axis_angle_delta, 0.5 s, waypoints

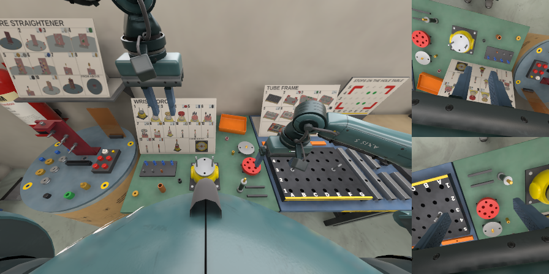R 353 -239 227, 0 1 -100, 0 100 1, 110. L 382 103 434, 0 0 -100, 0 100 0, 30. Base. Head 0 49. Camera 108 0 645, 66 0 -75, 0 -100 0

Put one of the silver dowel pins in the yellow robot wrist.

right position: 0.0 0.0 0.0; rotation: -0.35 0.90 -0.25 0.1
left position: 3.1 8.8 -17.0; rotation: -0.87 0.24 0.43 0.6; gripper: 2.7
base: 0.0 0.0 0.0
head: -0.1 -0.1
